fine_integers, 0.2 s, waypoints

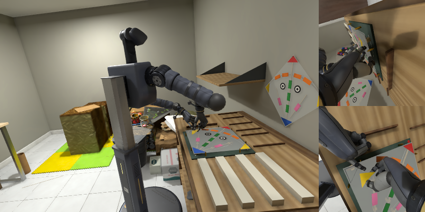R 341 -278 904, -55 16 -82, 79 -23 -57, 12, tips 15 28 124, 15 65 126, 7 44 74, -10 40 66, -21 39 59. L 450 -224 907, 55 -70 -45, 84 50 24, 0, tips 33 -78 95, 27 -143 97, 5 -41 64, -10 -37 61, -22 -37 55. Base. Camera -640 -823 1427, 71 65 -27, 65 -76 -11
34128,-27762,90441,-20855,-15692,4983,1161,1542,2790,12426,1536,6541,12588,658,4361,7439,-989,4014,6583,-2094,3928,5920,45035,-22402,90661,11469,17165,-4001,0,3296,-7770,9476,2657,-14342,9693,538,-4051,6400,-1010,-3709,6111,-2199,-3676,5539,0,0,0

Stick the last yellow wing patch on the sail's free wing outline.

34141,-27777,90525,-20852,-15692,4980,1087,1535,2892,12427,1531,6354,12538,654,4351,7402,-993,4014,6533,-2107,3933,5902,45038,-22416,90633,11471,17160,-3983,35,3295,-7764,9472,2657,-14343,9594,535,-4053,6391,-1015,-3711,6126,-2178,-3679,5525,2,-3,3
